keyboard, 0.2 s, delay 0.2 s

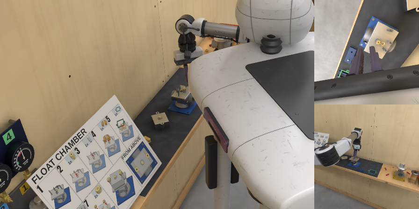R 48 879 1397, 3 99 -15, -98 0 -18, 15. Base. Camera 1004, -6 58 81, 100 10 0

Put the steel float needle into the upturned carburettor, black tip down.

> d11 f5 w6 k3 q19 l3
